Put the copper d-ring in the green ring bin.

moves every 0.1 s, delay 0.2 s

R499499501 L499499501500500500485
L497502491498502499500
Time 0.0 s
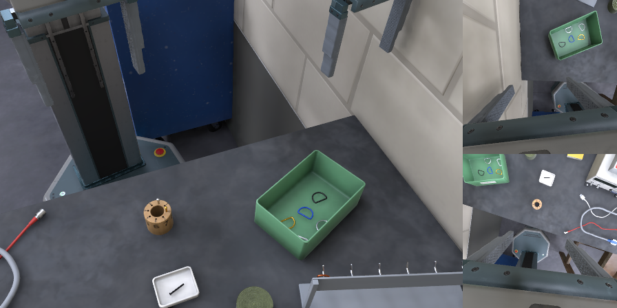C549 R451604373500600500415500448128e369531349 L558620410500600500415500448128e481517421

L493507476495505499477
L488511458492509498500
L484514444490512497480
L481515435488514496500e492510492
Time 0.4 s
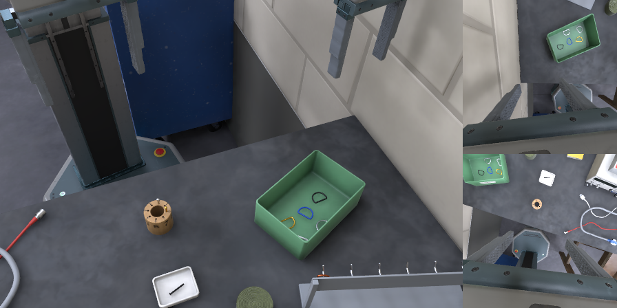C549 R451604373500600500415500448128e369531349 L556622404501600496412499452093e480518420

L479515430487514496480e494510492
L479515429487514496500e497511493
R500499502 L479514428486515496489
L479515428486515496500
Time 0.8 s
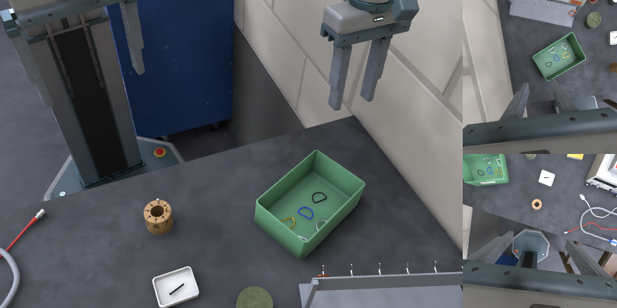C549 R451604373500600500415500448128e369531349 L551627383503599484406498465053e477520418

L479515428486515496500
L478517428486515497500e502526487
L479518429486515497500e502531485
L480521432488513497500e503537483
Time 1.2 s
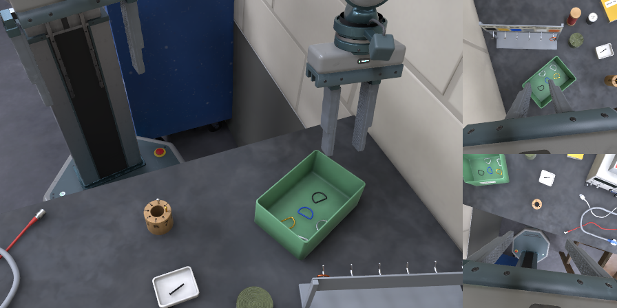C549 R451604373500600500415500448128e369531349 L545632360504595470402498481042e476525415

L482524435490510497500
L485525444493507498500
L488525454
L492519469
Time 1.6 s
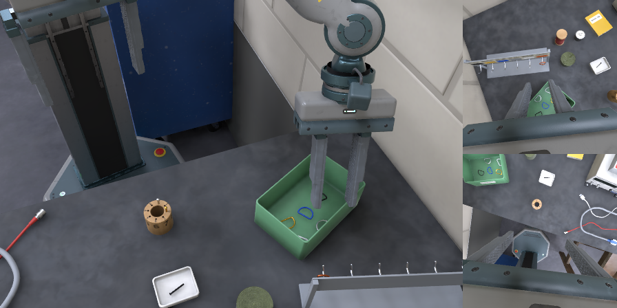C549 R451604373500600500415500448128e369531349 L540640339502592460400500494042e477536410

hold
L498504494
hold
hold
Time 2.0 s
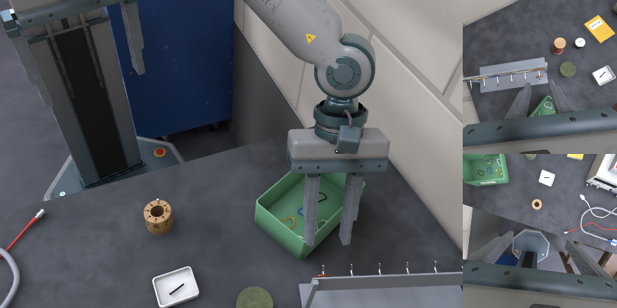C549 R451604373500600500415500448128e369531349 L538645331502591458400500495042e477543408

hold
hold
hold
hold
L500498503
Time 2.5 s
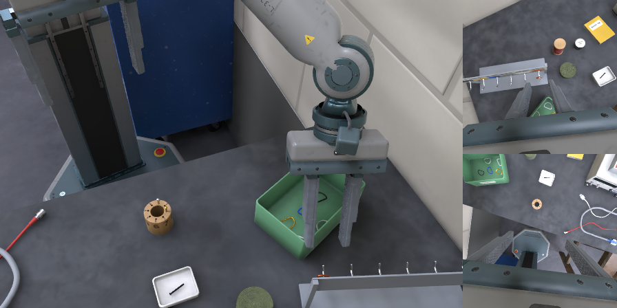C549 R451604373500600500415500448128e369531349 L538645331502591458400500495042e477543408

hold
L500498503
hold
hold
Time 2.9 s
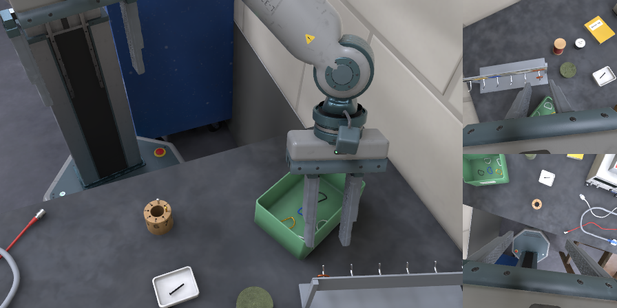C549 R451604373500600500415500448128e369531349 L538645331502591458400500495042e477543408

L500510497
L500521492e505529493
L500533487500499500500e506542490
L501537484e507545492
L500536484e510543494
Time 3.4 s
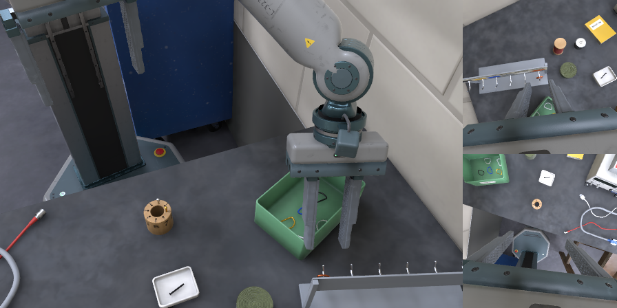C549 R451604373500600500415500448128e369531349 L538648330502591458400500495042e478549406

L500531486e511539496
L500523490
L500516493
L500509497
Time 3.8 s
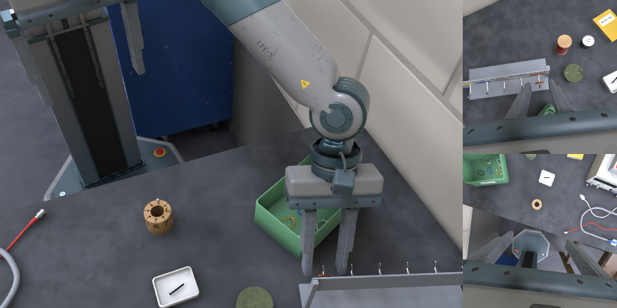C549 R451604373500600500415500448128e369531349 L538659325502591458400500494042e480560405

L500505499
hold
L500499501499500500460
L500499502499500500460
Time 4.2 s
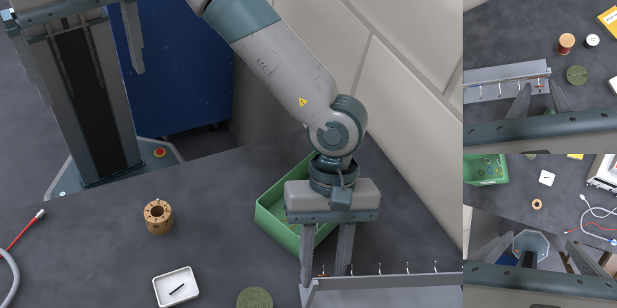C549 R451604373500600500415500448128e369531349 L538663323502591458400500494042e481563404

L500498502499500500477
hold
L500498502500500500500
L499494505
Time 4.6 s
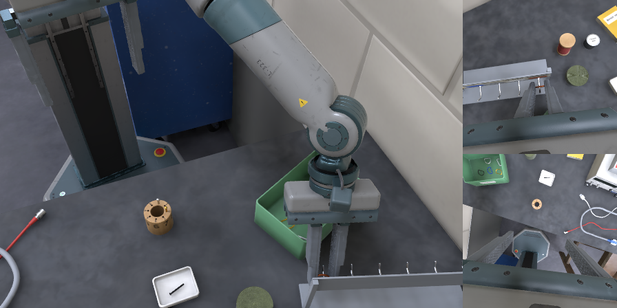C549 R451604373500600500415500448128e369531349 L538663323502590457400500494021e481563404

L499489509
L499482513
L499477517
L499473519
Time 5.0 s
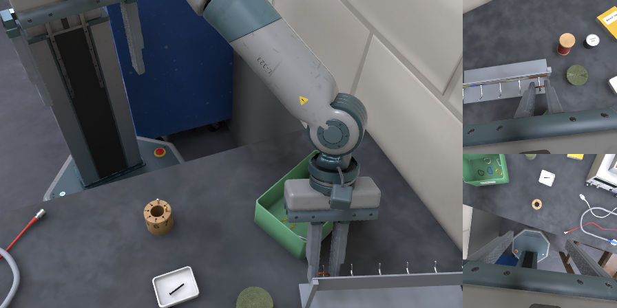C549 R451604373500600500415500448128e369531349 L538661324502590457400500494021e480560405

L499472521
L499475519e497477504
L499479516e500479505
L499486511e503488503
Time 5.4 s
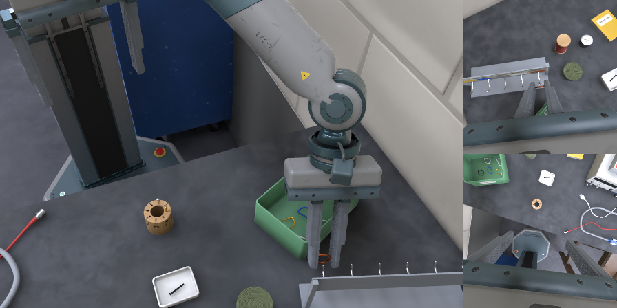C549 R451604373500600500415500448128e369531349 L538654329503590457400500494021e477550406

Le504495502
hold
hold
hold
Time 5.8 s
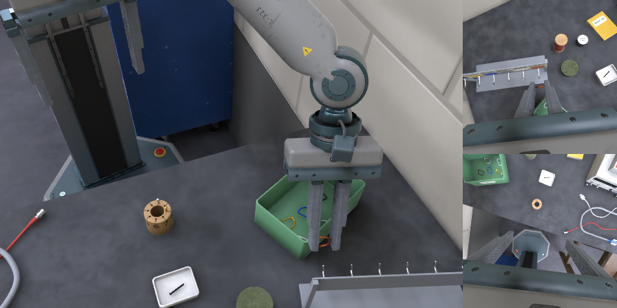C549 R451604373500600500415500448128e369531349 L538650332502591458400500494021e477546407

L504500515502500500500
L508501530504500500500
L513502546507500500500
L516502556509500500500
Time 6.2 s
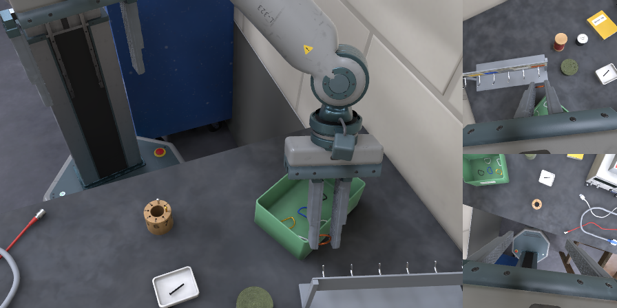C549 R451604373500600500415500448128e369531349 L538650335502591459400500495021e477545407

L518503563511500501500
L518506566511500501500
L517517562511500501500e514502502
L515529554511500500500e516511500
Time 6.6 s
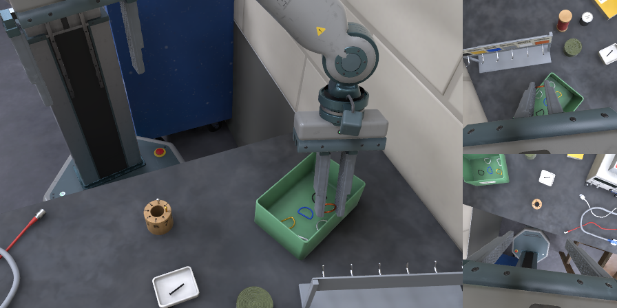C549 R451604373500600500415500448128e369531349 L543651353502595468400500495021e478541409

L510541539e518522497
L505546522505500500500
L502545511
L500539505
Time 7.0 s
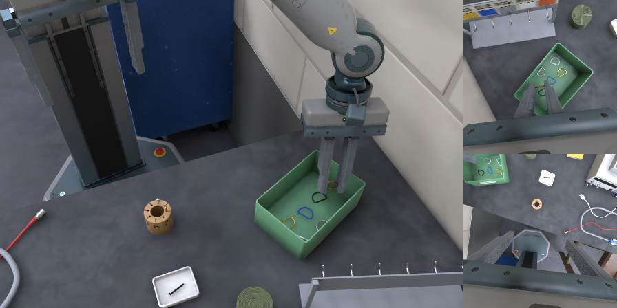C549 R451604373500600500415500448128e369531349 L547662367501597477400500495021e483545409

L500530503
L499521501
L499512501
hold
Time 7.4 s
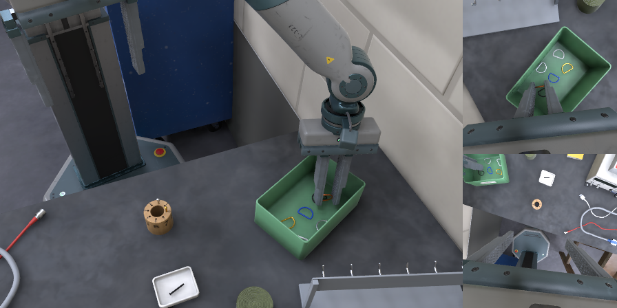C549 R451604373500600500415500448128e369531349 L547673368501598478400500495021e486552407

L500502501
hold
hold
hold
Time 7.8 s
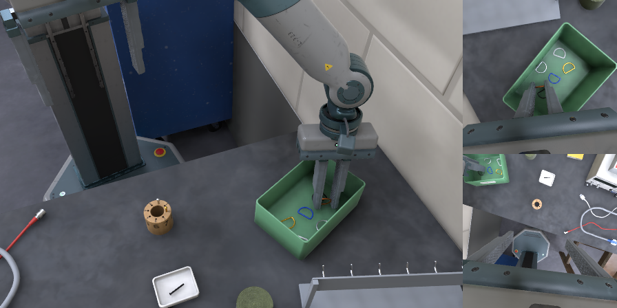C549 R451604373500600500415500448128e369531349 L547675368501598478400500495021e486553407

L499499501499500500516
hold
hold
L500499502500500500500
L500493502
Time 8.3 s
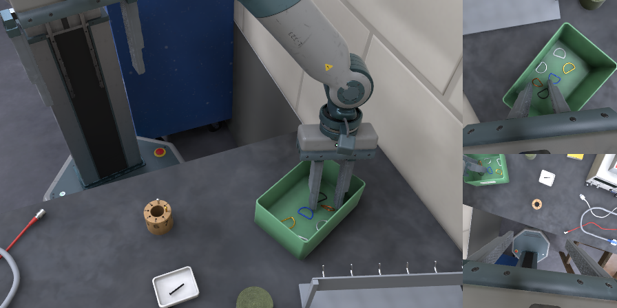C549 R451604373500600500415500448128e369531349 L547675368501597477400500495037e486553407

L500483502
L500467501
L499451501
L499439503500500500510e487465507
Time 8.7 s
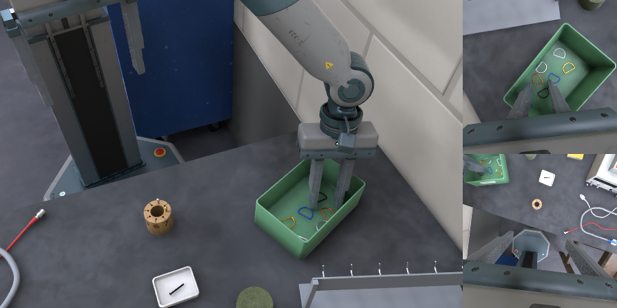C549 R451604373500600500415500448128e369531349 L547672368501597477400500495037e485550408

L499433509e487461509
L499436514500500500531e488461511
L499445520e489465511
L499460519
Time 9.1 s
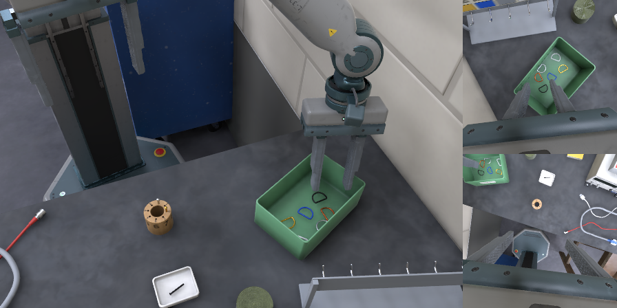C549 R451604373500600500415500448128e369531349 L547654369502597477400500495062e480538410

L500476514
hold
hold
hold
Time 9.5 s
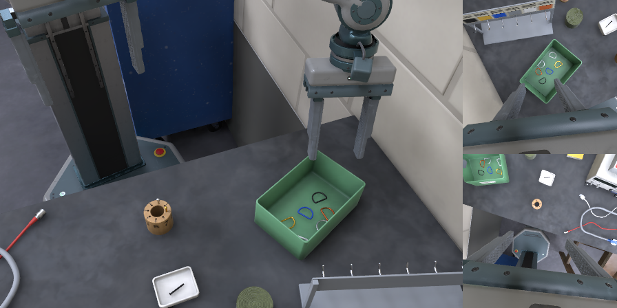C549 R451604373500600500415500448128e369531349 L547642374502597477400501495070e477530413

hold
hold
hold
hold
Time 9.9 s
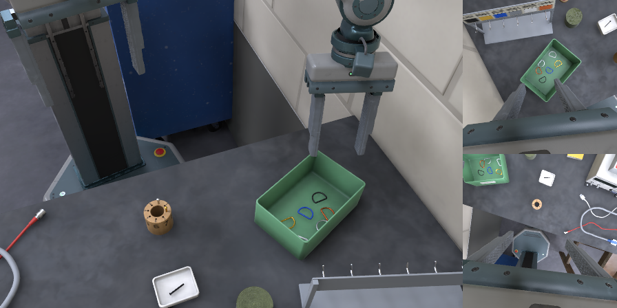C549 R451604373500600500415500448128e369531349 L547642374502597477400500495070e477530413

hold
hold
hold
hold
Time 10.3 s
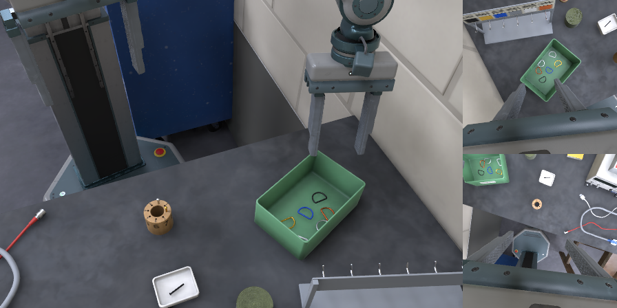C549 R451604373500600500415500448128e369531349 L547642374502597477400500495070e477530413

hold
hold
hold
hold
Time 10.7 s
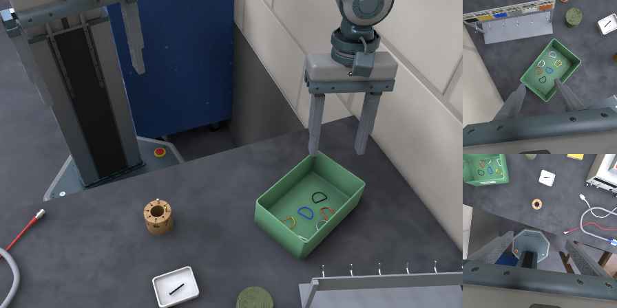C549 R451604373500600500415500448128e369531349 L547642374502597477400500495070e477530413

done
